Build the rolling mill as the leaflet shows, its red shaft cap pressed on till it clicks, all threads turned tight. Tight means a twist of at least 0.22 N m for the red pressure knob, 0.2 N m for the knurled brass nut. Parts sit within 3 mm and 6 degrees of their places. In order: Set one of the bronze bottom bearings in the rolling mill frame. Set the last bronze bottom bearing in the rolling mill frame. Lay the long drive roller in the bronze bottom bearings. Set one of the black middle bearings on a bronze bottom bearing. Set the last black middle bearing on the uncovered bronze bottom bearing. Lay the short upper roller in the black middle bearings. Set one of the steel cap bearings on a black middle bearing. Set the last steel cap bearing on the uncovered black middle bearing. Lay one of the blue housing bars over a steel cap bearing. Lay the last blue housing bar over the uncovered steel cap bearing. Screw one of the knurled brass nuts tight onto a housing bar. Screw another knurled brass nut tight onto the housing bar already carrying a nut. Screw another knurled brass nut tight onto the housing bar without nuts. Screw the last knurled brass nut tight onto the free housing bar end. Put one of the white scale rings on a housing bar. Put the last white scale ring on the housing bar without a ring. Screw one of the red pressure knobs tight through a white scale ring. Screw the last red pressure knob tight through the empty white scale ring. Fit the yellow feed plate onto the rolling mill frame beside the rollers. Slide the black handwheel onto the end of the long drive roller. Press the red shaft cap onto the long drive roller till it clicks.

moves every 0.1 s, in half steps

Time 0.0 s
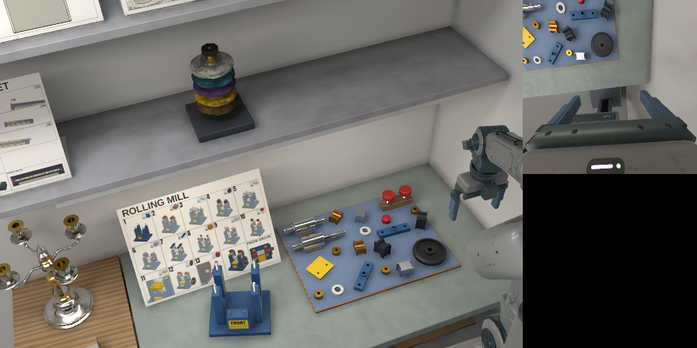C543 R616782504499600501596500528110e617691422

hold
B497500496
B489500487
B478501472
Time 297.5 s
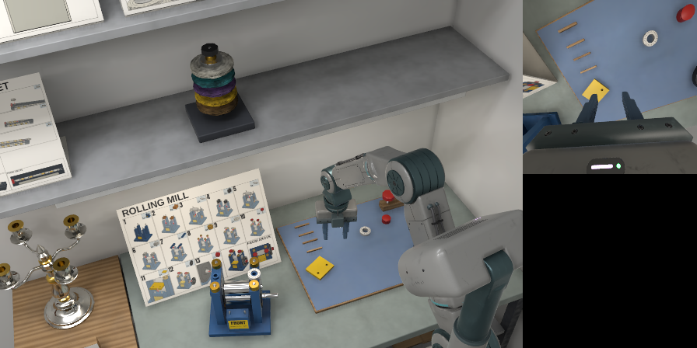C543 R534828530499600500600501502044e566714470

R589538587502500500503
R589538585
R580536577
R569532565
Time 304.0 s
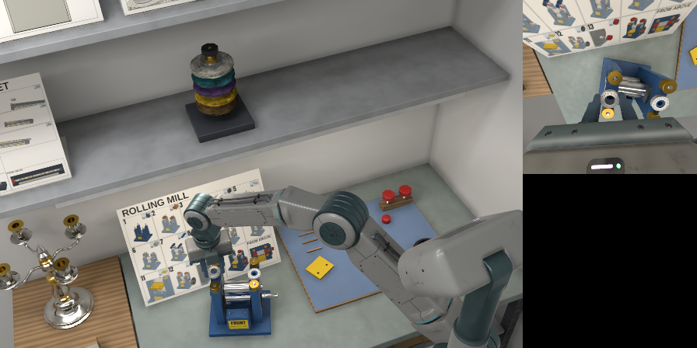C543 R449810486500600500597500526032e526728453

R500502500
hold
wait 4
R502500500
R502502500
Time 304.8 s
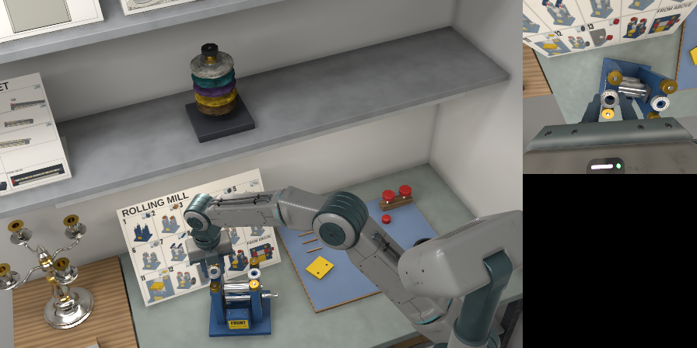C543 R449811486500600500597500526032e526728453

R502504498
R502506498
R502506498
R502508500
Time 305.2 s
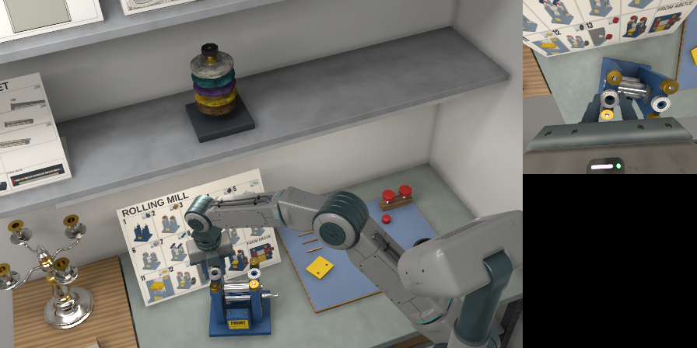C543 R449812486500600500597500526032e526728453

R502508500
R500510500
R500508500
R500508500
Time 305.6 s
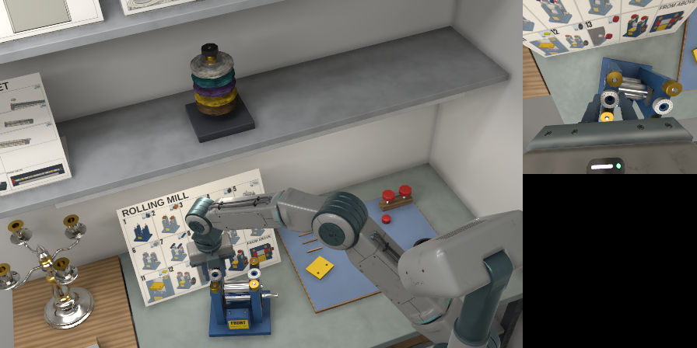C543 R449814486500600500597500526032e526728453

R500506500
hold
hold
hold
R502502500498500502500
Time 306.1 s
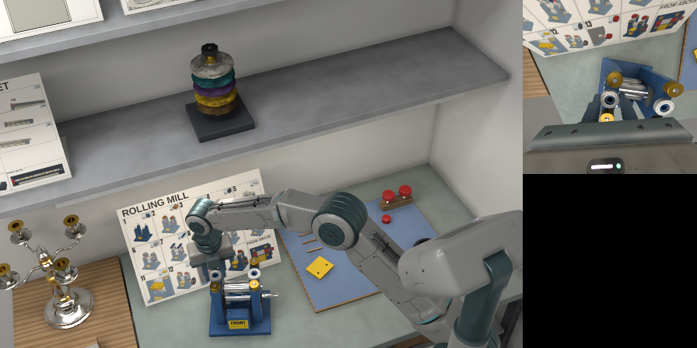C543 R449814486500600500597500526032e526729453

hold
R502502500500500500510
R500502500500500498509
hold
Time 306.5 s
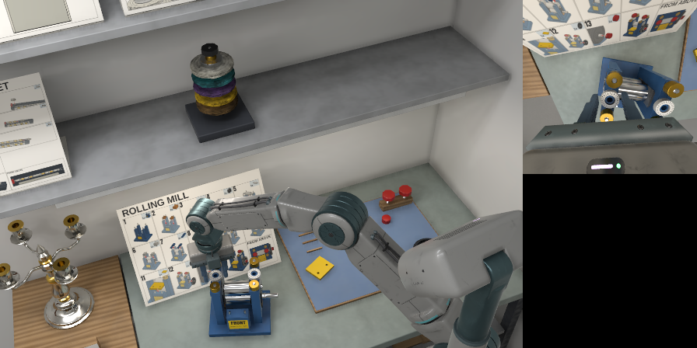C543 R449815486500600499597501526041e526729453

hold
R500490500
R500476500
R506454501
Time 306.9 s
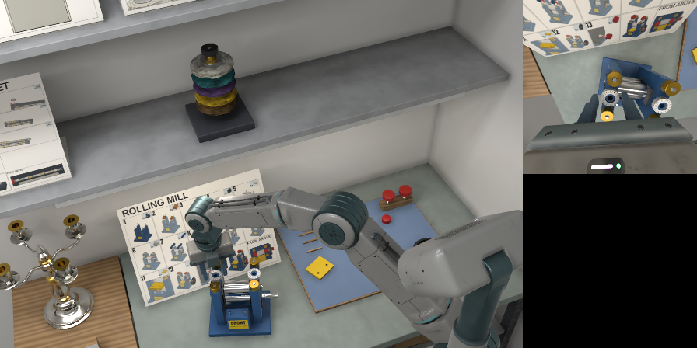C543 R449812486500600499597500526041e526728453

R515432505500498502500
R534432513500494502500
R558454524500490500500
R585486535500486498500
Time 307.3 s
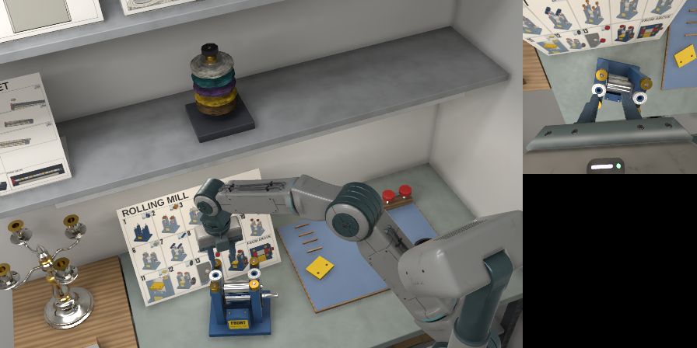C543 R457801490499600499595501531041e533721452

R605508546500484500500
R616520550500482500503
R620524551500482500500
R618526550500482500500
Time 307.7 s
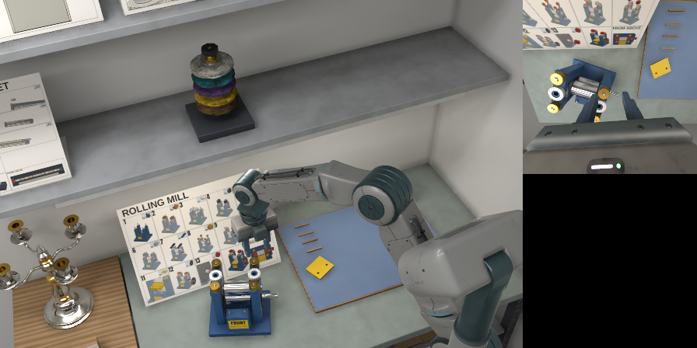C543 R477804498499600500591501541044e547713455

R618526552500482500500
R617524556500482498500
R617524558500482498500
R614526562500482500500
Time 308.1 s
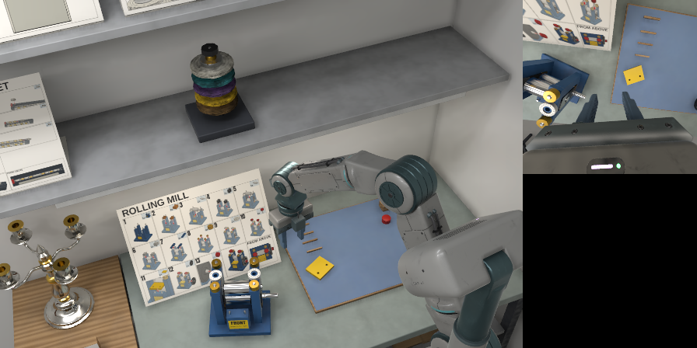C543 R504810511499600500585501553044e558709458

R613526566500480500503
R608526571500480500500
R606526572500482498500
R603526576500482500500e548516544
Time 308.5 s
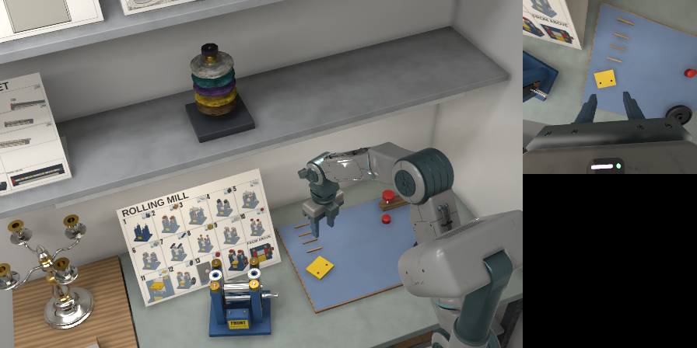C543 R525815525499600500577501564047e568710464

R602524580500482500500e550522547
R600524583500482500500e549528551
R597526587500482498500
R592524590500482500503
